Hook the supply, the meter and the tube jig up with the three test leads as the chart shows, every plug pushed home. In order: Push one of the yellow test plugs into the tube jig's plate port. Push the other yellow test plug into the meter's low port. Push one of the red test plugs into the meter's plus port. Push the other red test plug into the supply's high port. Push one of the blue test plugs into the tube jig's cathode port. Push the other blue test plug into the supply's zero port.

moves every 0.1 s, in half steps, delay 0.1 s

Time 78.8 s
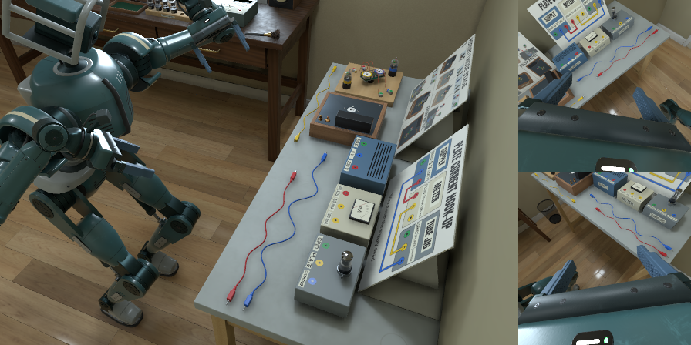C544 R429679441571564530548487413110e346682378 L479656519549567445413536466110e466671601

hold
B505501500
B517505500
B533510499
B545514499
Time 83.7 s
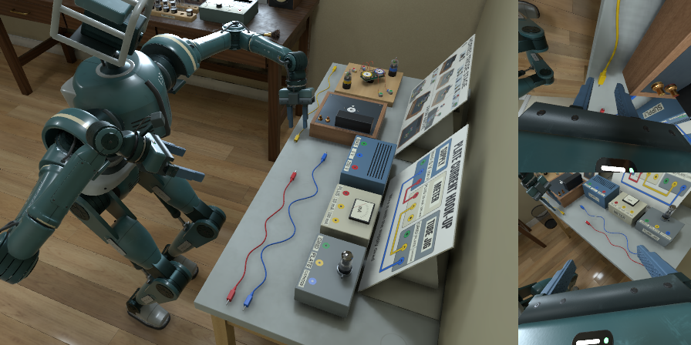C544 R458679437571564529548487413110e374682375 L531735543506591459594481471038e476688619

L500500500
hold
L500500500500500500485
L500502496500502500500
L499506494500504500500
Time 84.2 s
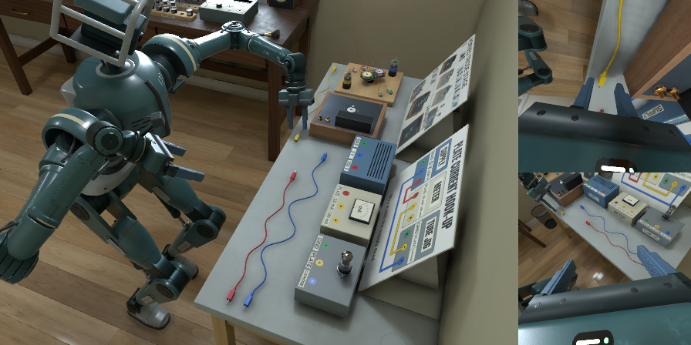C544 R458679437571564529548487413110e374682375 L531735543506591459594481471033e476688619

L498508492500506500500
L499510494
L499508494500504500500
L499508494500506500500
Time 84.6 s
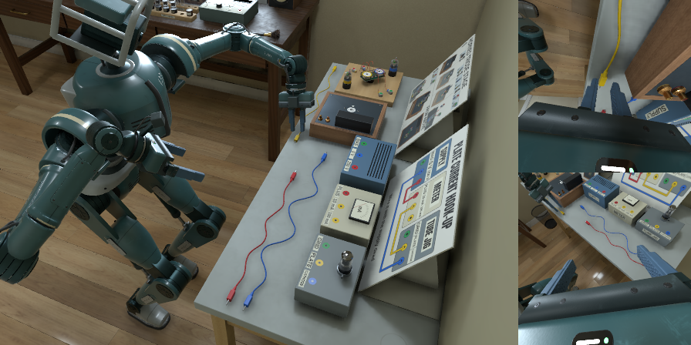C544 R458679437571564529548487413110e374682375 L531737542505591459593481469023e477689618

L498508492500506500500
L498508492500504500500
L498508492499504498500
L499508494499506498500
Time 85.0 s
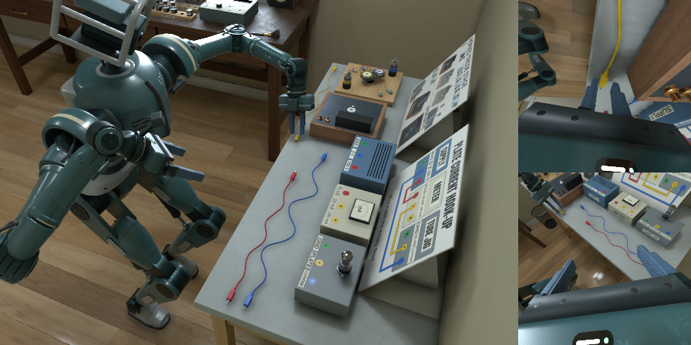C544 R458679437571564529548487413110e374682375 L531738540503591459592481465023e477690617

L499510494e503498498
L500510496
L499508498
L500510500
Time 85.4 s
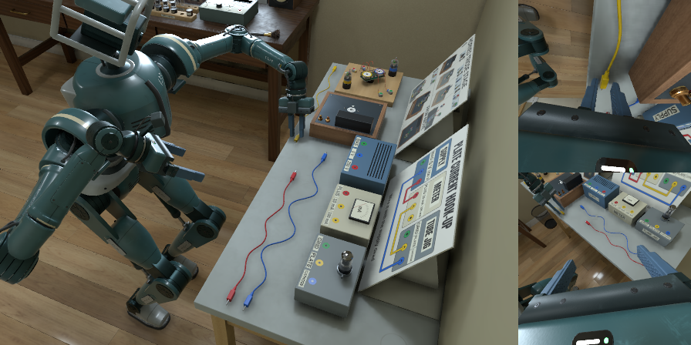C544 R458679437571564529548487413110e374682375 L530740539503591458591480463023e478690617

L501510497
L500508493
L500500500
hold
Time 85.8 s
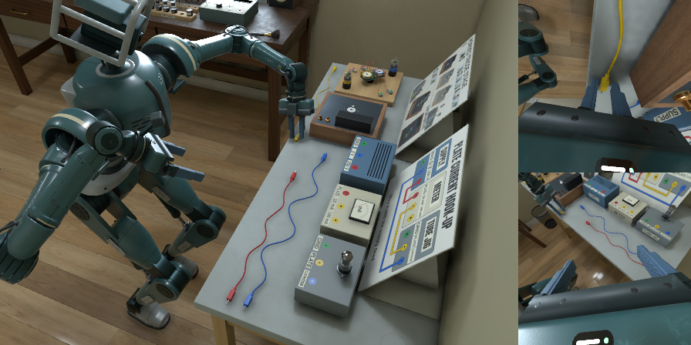C544 R458678437571564529548487413110e374682375 L530742539503591459591480463024e478691617

hold
hold
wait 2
L500500500500500500477
hold
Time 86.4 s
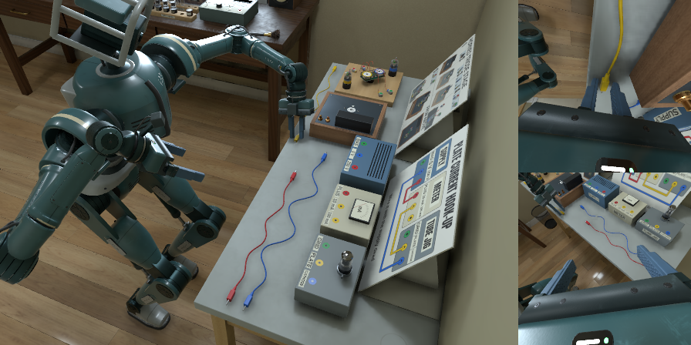C544 R458679437571564529548487413110e374682375 L530742539503591458591480463023e478691617

hold
hold
hold
hold
L500494500502504499500
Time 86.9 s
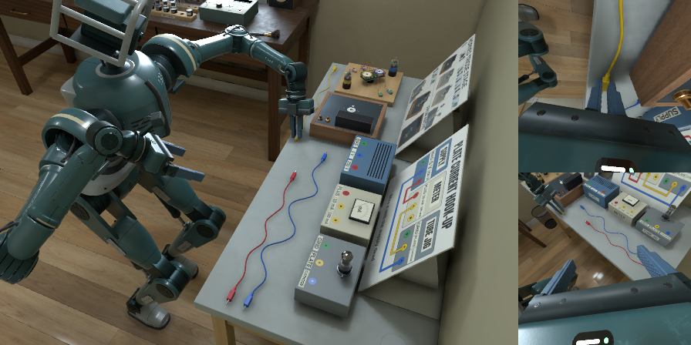C544 R458679437571564529548487413110e374682375 L530741539503591458591480463011e478690617

L498484501504506500500
L499466498508510498500
L499452494513514495500
L494448478518522492500
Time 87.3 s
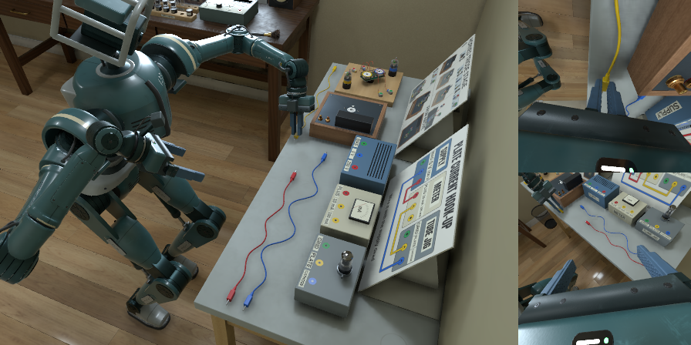C544 R458679437571564529547487413110e374682375 L530737539502593462588481457011e479690616

L488452459522528490500
L483466436524532486500
L480478417527536482500
L477486405527538479500
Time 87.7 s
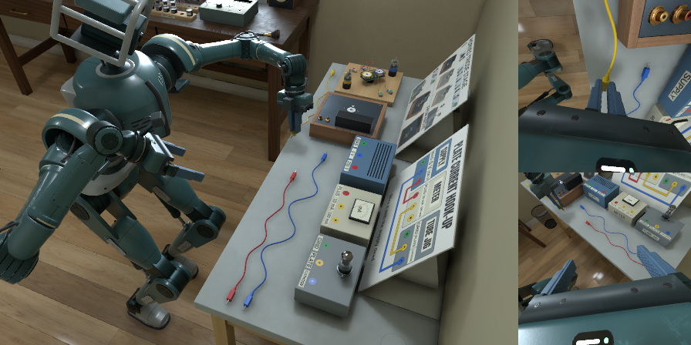C544 R458679437571564529547487413110e374682375 L527728529504597477576482437011e488692607

L477486397525538479500
L479488396523538475500
L481488395521540472500e546490392
L483488394518542471500e539466396
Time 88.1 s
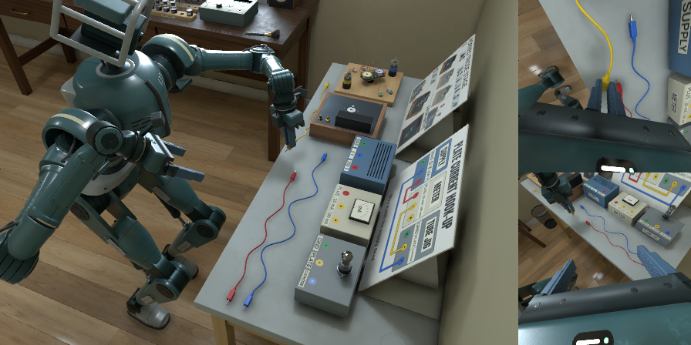C544 R458679437571564529547487413110e374682375 L523725508516598492552485416011e501694585

L484486393515542470500e530460397
L488486391512540470500
L489486389510540469500
L491486389508542465500
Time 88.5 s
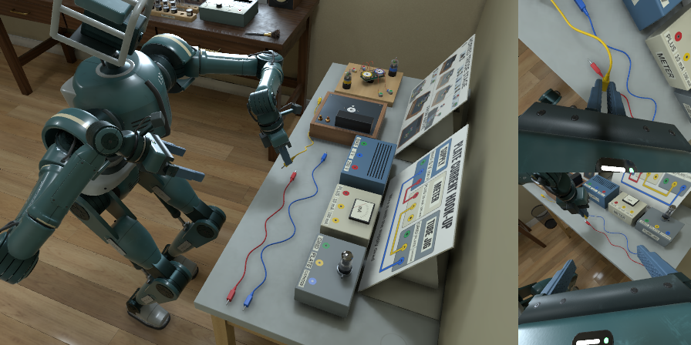C544 R458679437571564529547487413110e374682375 L519723485536593496521487403011e507687563

L491486389505542465500
L492484387501542467500
L493484384499542466500
L496484382496540465500
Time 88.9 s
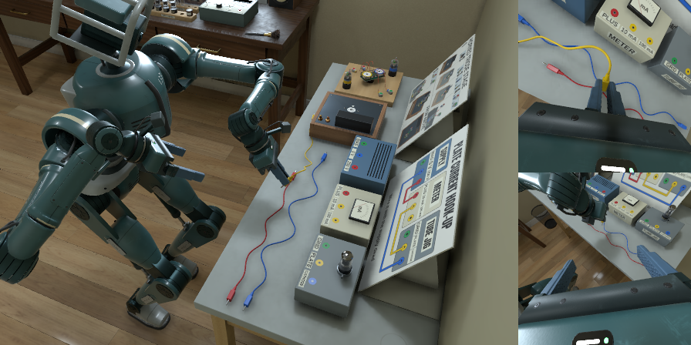C544 R458679437571564529547487413110e374682375 L518719461555582485488490401011e506684544

L496484382494540466500
L498484381493540465500
L498484381492540466500
L499484383488540468500
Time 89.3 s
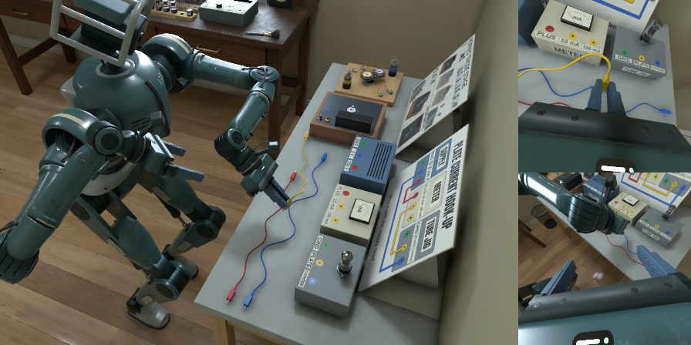C544 R458679437571564529547487413110e374682375 L517716437567566465459494409011e503681529

L499486387486538469500e479500456
L507496401486536471500e484504468
L515504418485534474500
L522514443486528480500
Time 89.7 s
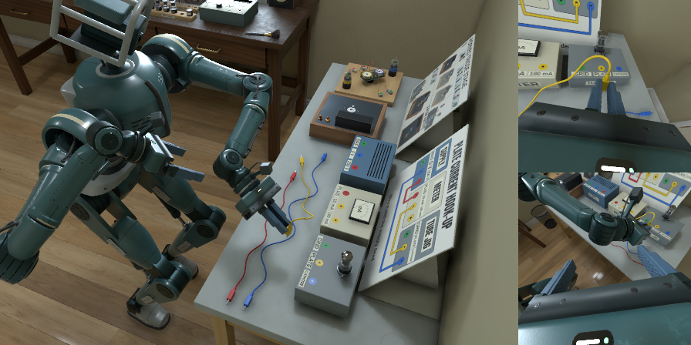C544 R458679437571564529547487413110e374682375 L517714414567547443436498423011e498681519

L523518464490520487500
L518514483494510494500
hold
hold
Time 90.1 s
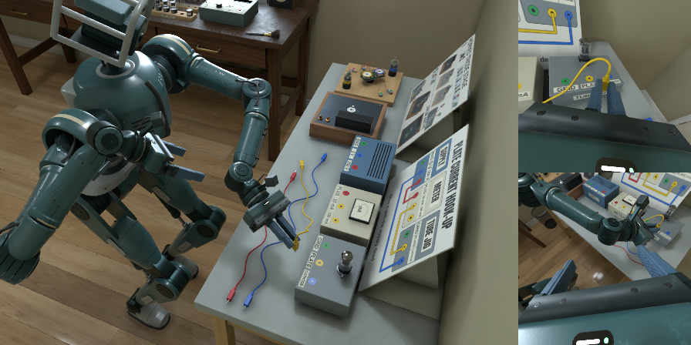C544 R458679437571564529547487413110e375683375 L521716407563538432427500432011e497685518

hold
hold
hold
L508502498
L520504495
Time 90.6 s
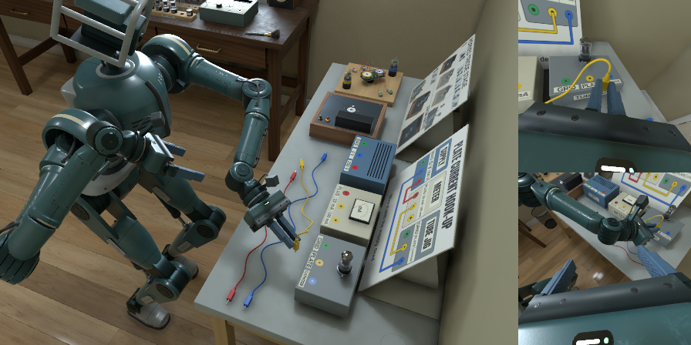C544 R458679437571564529548487413110e375683375 L521717407563538432427500432011e497685518

L534508492500502500500
L542510489
L545512490
L543510491
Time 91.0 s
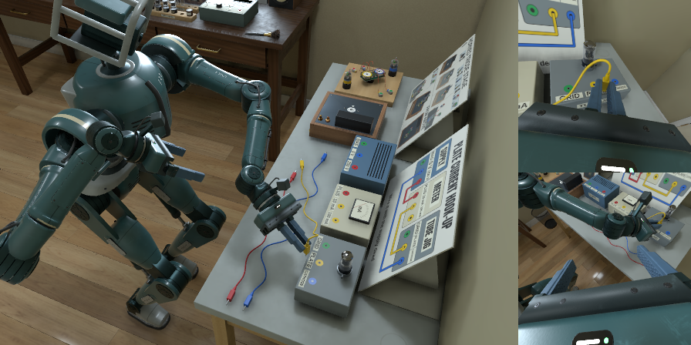C544 R458679437571564529547487413110e375683375 L529718405563538432426500432011e496686517

L534510494
L523508496
L511506498
hold
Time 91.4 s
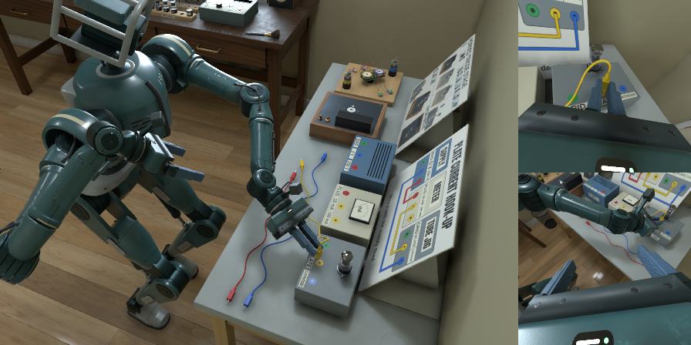C544 R458679437571564529547487413110e375683375 L535720404563538432426500432011e495688516

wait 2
L502502499
L503504498502500499500
L502508496
L502510496
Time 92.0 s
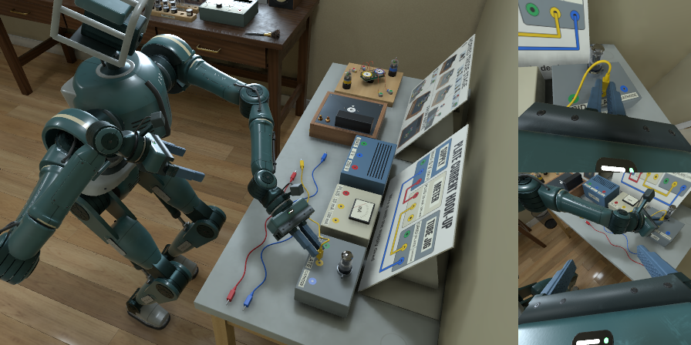C544 R458679437571564529548487413110e375683375 L536721404563538432426500432011e495688515

L503512498
L502512499
L501514502501498502500
L499516503
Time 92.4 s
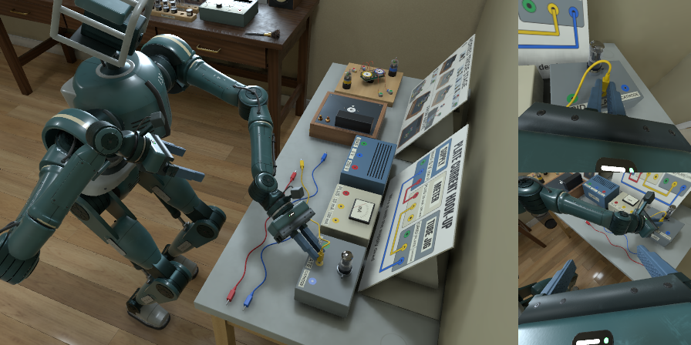C544 R458679437571564529547487413110e375683375 L536723403563538432426500432011e494689514

L499518503504500502500
L499520503
L498520504e499498498
L499524505
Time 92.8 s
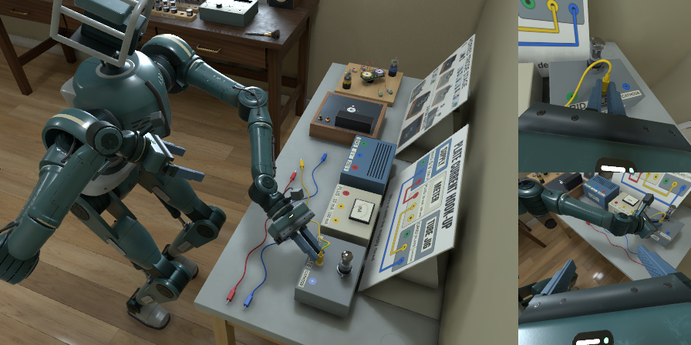C544 R458679437571564529548487413110e375683375 L536724403563538432426500432011e494690514

L497528506
L497532506506498506500
L497532506
L495532507
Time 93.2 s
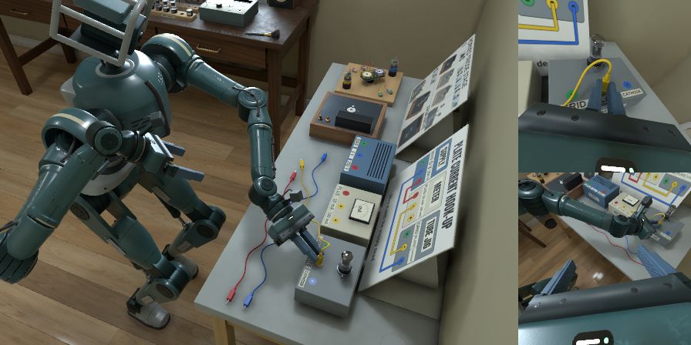C544 R458679437571564529548487413110e374682375 L536725403563536431426500432011e493691514

L502502499500500500500
hold
hold
hold
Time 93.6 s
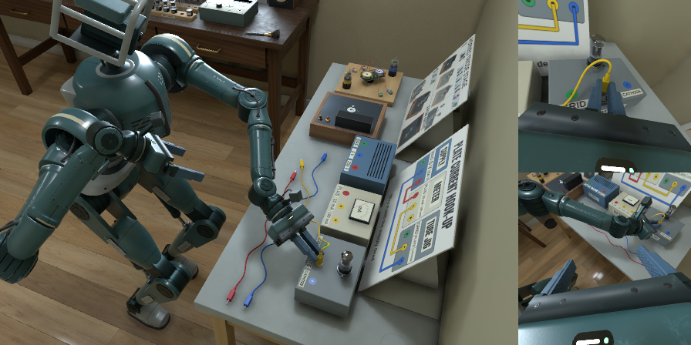C544 R458679437571564529548487413110e374682375 L536725403563536431426501432011e493691514

hold
hold
L502502499500500500515
hold
hold
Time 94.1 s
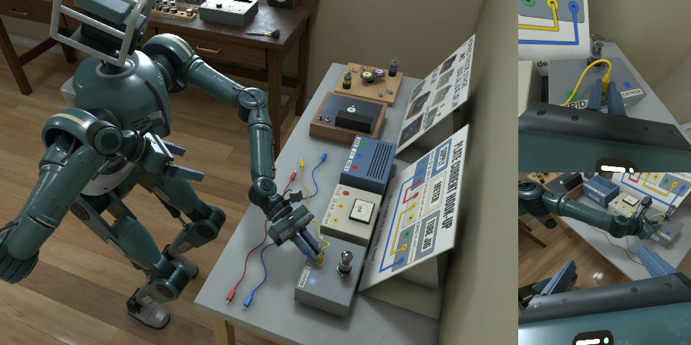C544 R458678437571564529548487413110e374682375 L536726403563536431426501432016e493691514

hold
hold
L496498505
L490494510
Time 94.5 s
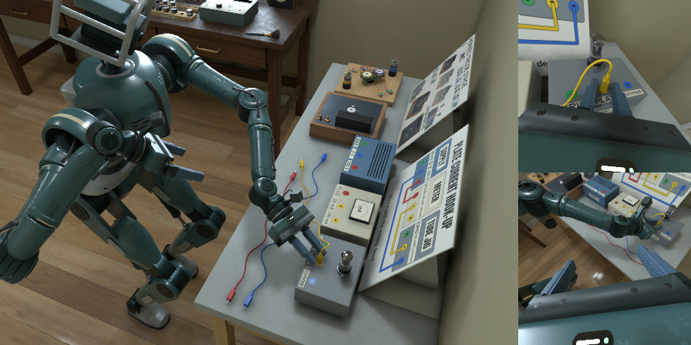C544 R458679437571564529548487413110e374682375 L536726403563536431426500432026e493691514

L484490521501500502500e517482520
L475486533504500502500e523478531
L472486551509502504500e531468549
L469486566518506508540e534458559
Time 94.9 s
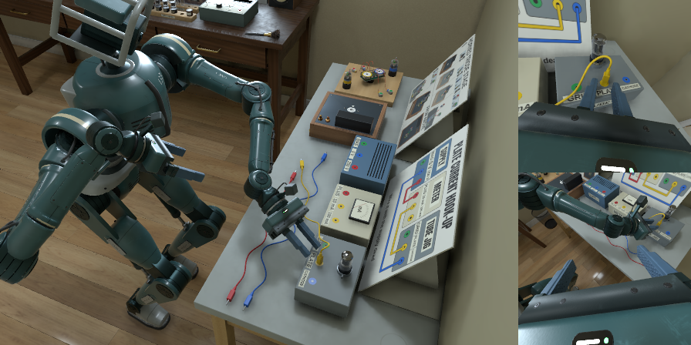C544 R458679437571564529548487413110e374682375 L532723409563538432426501433026e497688518

L476494581528510512500e534446566
L481500590535514517500
L487506598542518520500
L491506600546518520500
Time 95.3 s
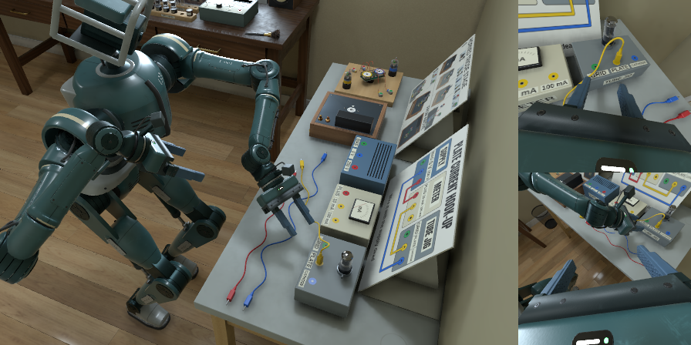C544 R458679437571564529548487413110e374682375 L527722426553557437421507439054e504678532

L494506601548518519500
L496504600548520519500
L498504600548520519500
L501504601548520519500
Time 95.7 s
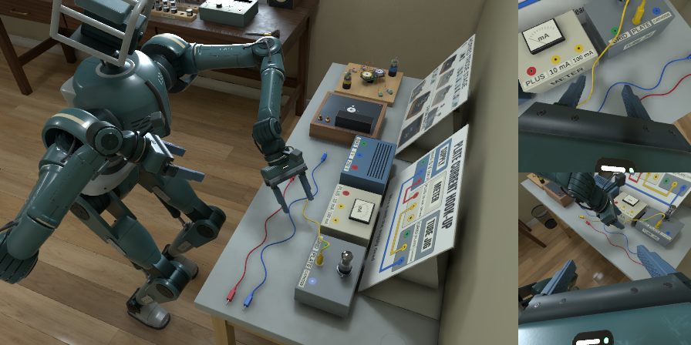C544 R458679437571564529548487413110e374682375 L526723447537581454412514454066e506666544

L503504600548520516500
L506504598549520513500
L511502598549520513500
L512500597550520510500
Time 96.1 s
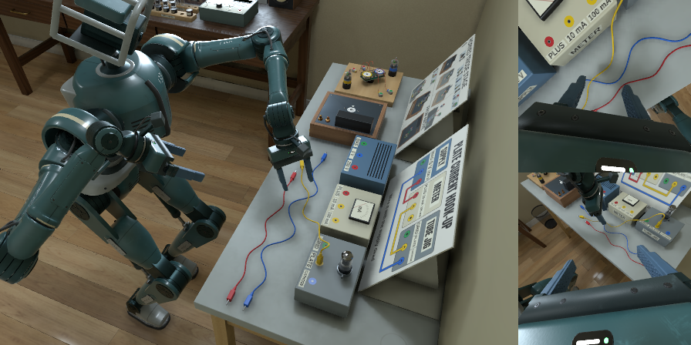C544 R458679437571564529548487413110e374682375 L527724468523595480405517473066e506661552

L515500598549520509500
L516500595550520506500
L518506587547520505500
L518514575543518503500
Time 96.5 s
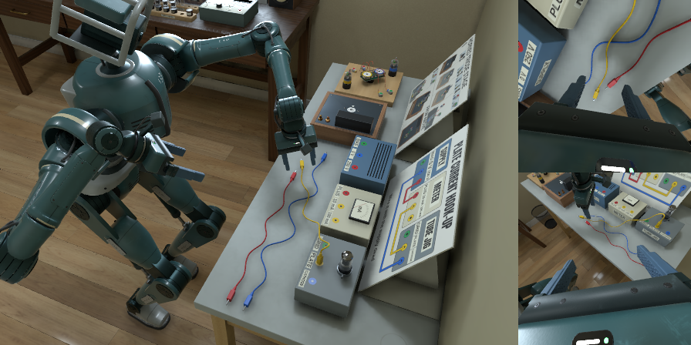C544 R458679437571564529548487413110e374682375 L530724487517598511402518493066e505658554

L515530561537516499500e499500487
L510544545530512496500
L505550529521508497500
L504550519515506498500
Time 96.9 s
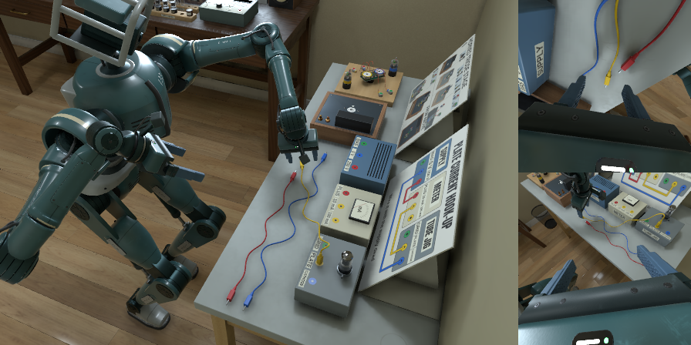C544 R458679437571564529547487413110e374682375 L532731499520592533402518508066e505659551

L502534511509504499500
L499516503
hold
hold
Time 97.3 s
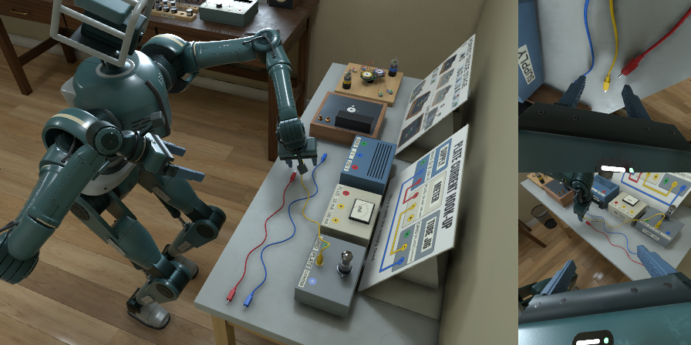C544 R458679437571564529548487413110e374682375 L533737501521590537402518511066e506662549

L500500500500500500460
L499500503500498500460
L500502507500494500460
L499504510500494500500
L499506510500494500500
L499506510500494500466
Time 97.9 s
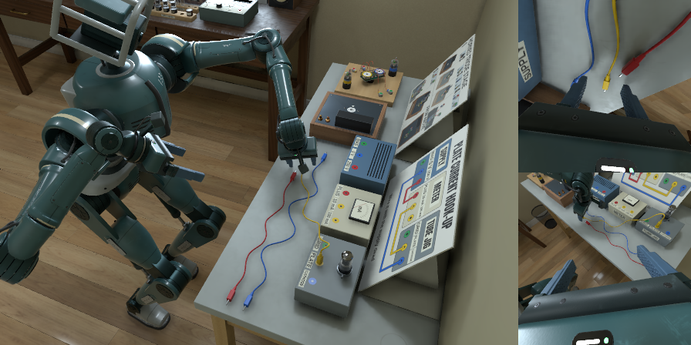C544 R458679437571564529548487413110e374682375 L533737502520590538402518508057e506662550

L501506509500492500500
L499504510499492498500
L499504510499494498500
L500506507500496500500
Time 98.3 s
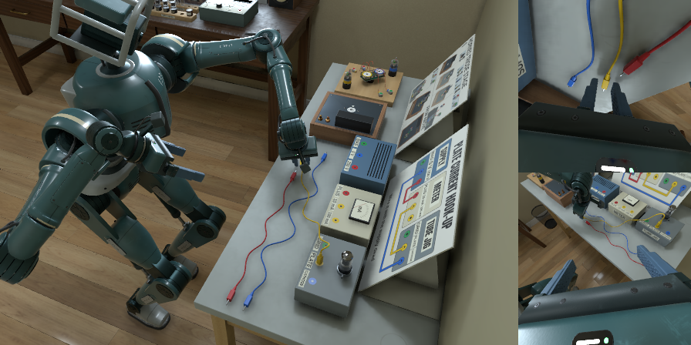C544 R458679437571564529548487413110e374682375 L532738504519590539402519503023e506663551

L500508504
L501510502
L501510502
L500510504
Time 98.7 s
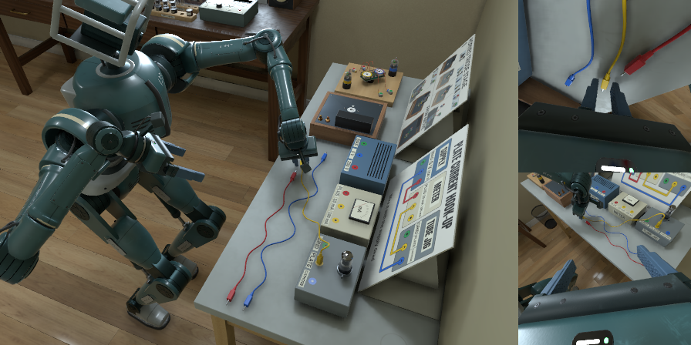C544 R458679437571564529548487413110e374682375 L532740505518590539402519501023e506664552

L500508507
L500506507
L502506508
L500500500
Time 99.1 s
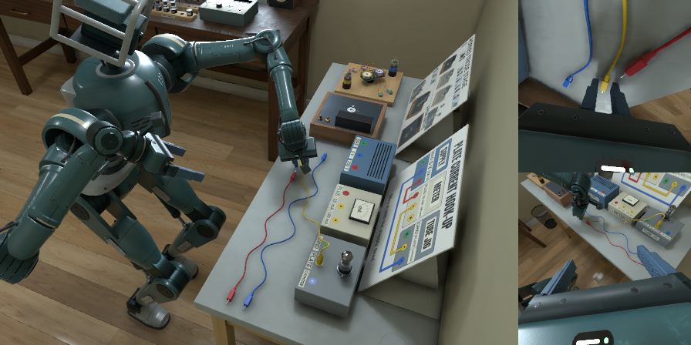C544 R458679437571564529548487413110e374682375 L532741506518590539402519501023e507664552

hold
hold
hold
hold
hold
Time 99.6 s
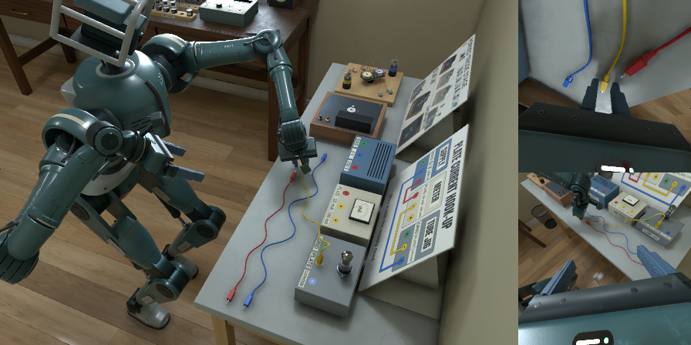C544 R458679437571564529548487413110e374682375 L532741506518590539402519501023e507664552

L500500500500500500477
hold
hold
hold
hold
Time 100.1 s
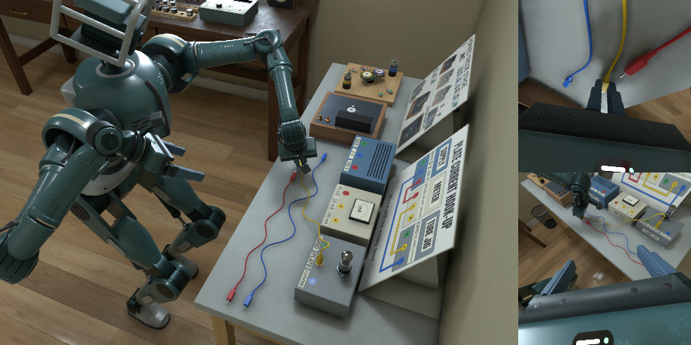C544 R458679437571564529548487413110e374682375 L532741506518590539402519501011e507664552

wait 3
L502492499
L502480499496498500500
L500462496488498500500
L499450491484496500500
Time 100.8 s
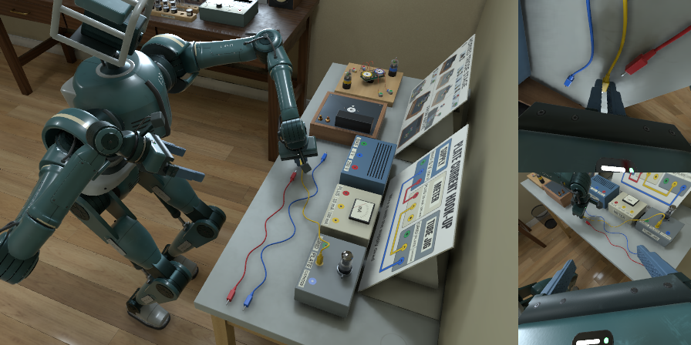C544 R458679437571564529548487413110e374682375 L533739506518591538402519501011e506663553

L501446478477494500500
L503452468468492500500
L502462455459488501500
L504472442453486499500
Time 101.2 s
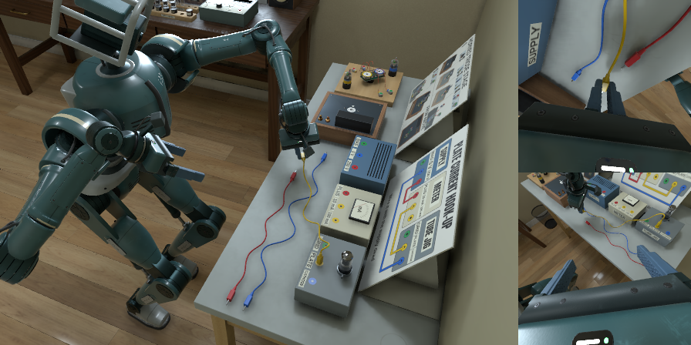C544 R458679437571564529548487413110e374682375 L533729502516596523402518494011e506659560

L504480435450486497500
L506482434448484493500
L506480434447484492500
L506480434447488492500
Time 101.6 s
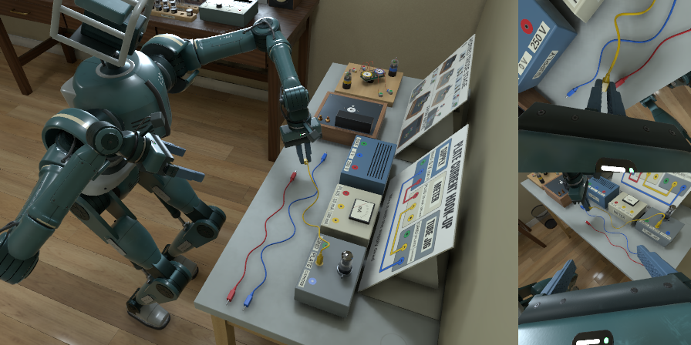C544 R458679437571564529548487413110e374682375 L533724489518598490404515477011e506661566

L508480435447490489500e498518529
L509478437447490489500e498516524
L508476438446490487500
L509476439446492487500
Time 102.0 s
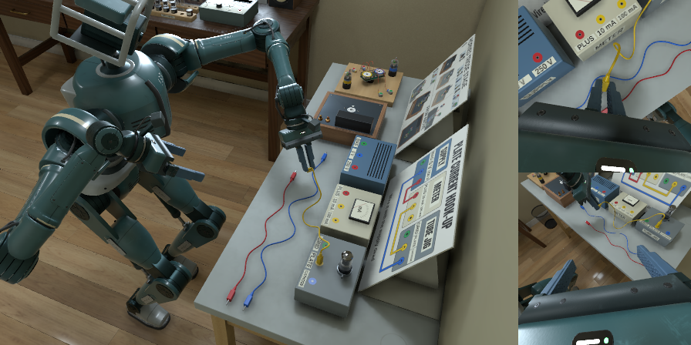C544 R458679437571564529548487413110e374682375 L535720475527586457407511464011e505664572

L510478441447494485500
L512480445450496485500
L517486449453496486500
L522498455461496488500
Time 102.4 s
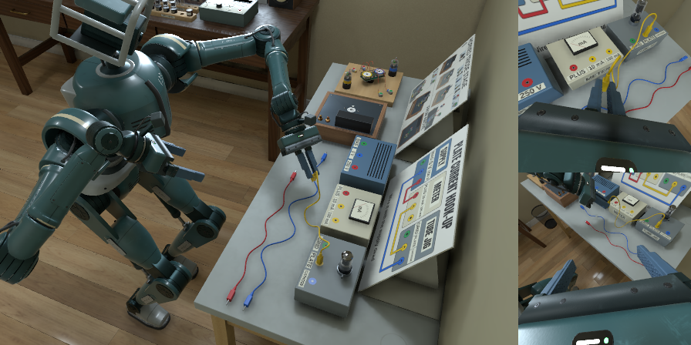C544 R458679437571564529548487413110e374682375 L537715463537561430410505456011e506672575

L528510465471496489500
L529514474479496491500
L518510487488496495500
L507504496
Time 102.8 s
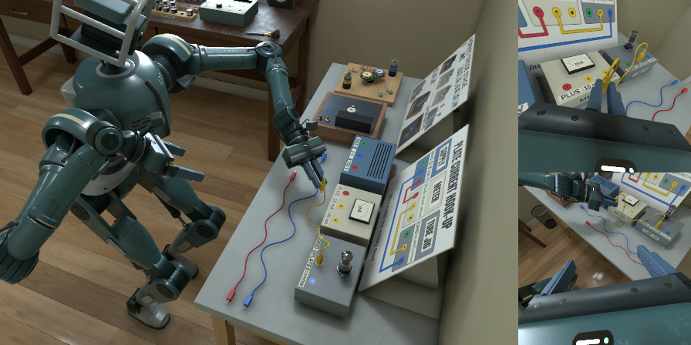C544 R458679437571564529547487413110e374682375 L543716455543541420412501453011e506686573

hold
hold
L506502499
L515504494e504488491
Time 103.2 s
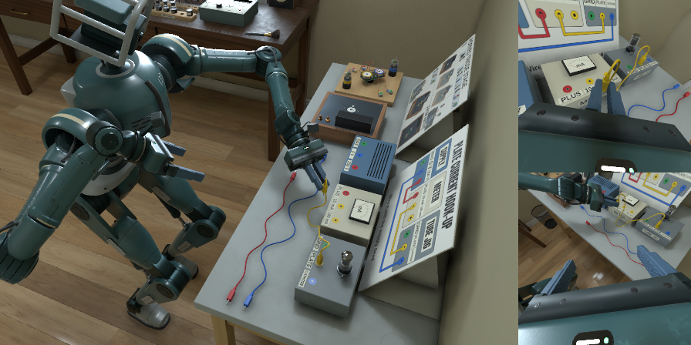C544 R458679437571564529548487413110e374682375 L544717455544540419412500452011e506688572

L527508487
L537510483
L539510484
L534512487
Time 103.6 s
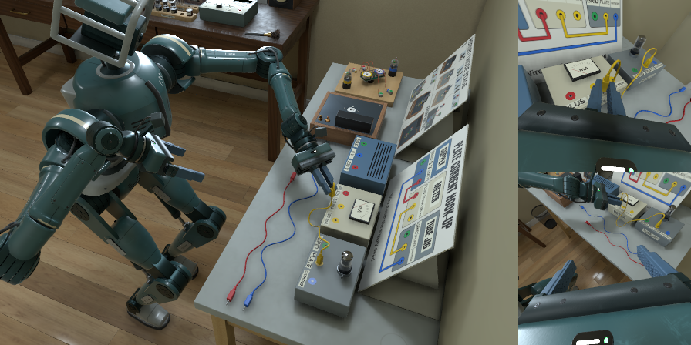C544 R458679437571564529547487413110e375683375 L550719452544540419412500452011e506686569

L527510491
L519508496
L511504498
hold
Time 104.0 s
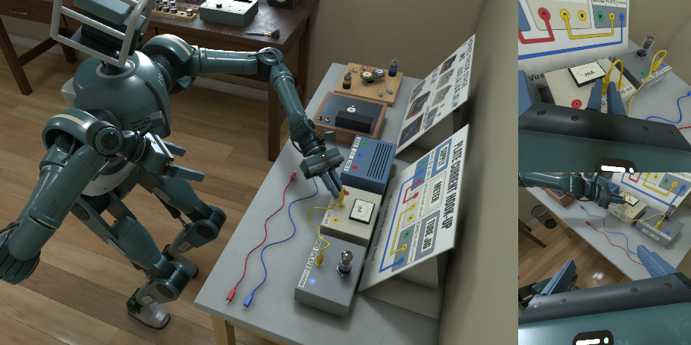C544 R458679437571564529547487413110e375683375 L555721450544540419412501452011e507685565

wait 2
L500502500
L501506497
L501510495
L501510495
